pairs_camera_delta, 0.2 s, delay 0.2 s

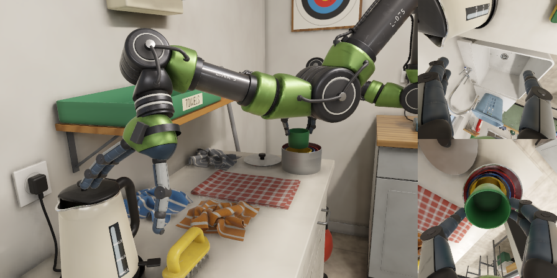R 343 -33 1297, 5 97 25, 97 -11 24, 72, tips 0 -45 145, 12 44 147, -12 44 147. L -137 100 545, -41 91 8, 83 40 -38, 126, tips 0 75 145, 12 -74 147, -12 -74 147. Base. Camera 482, -5 -96 -26

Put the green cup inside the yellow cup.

R: position x=+3 y=+17 z=+5 grip=-15 thumb thumb_x=+0 thumb_y=+16 thumb_z=-2 index index_x=+0 index_y=-14 index_z=-1 middle middle_x=+0 middle_y=-15 middle_z=-1 | L: position x=+0 y=+0 z=+0 rotation rx=+0.0 ry=+0.0 rz=+0.1 | base forward=+0 left=+0 turn_left=+0.0
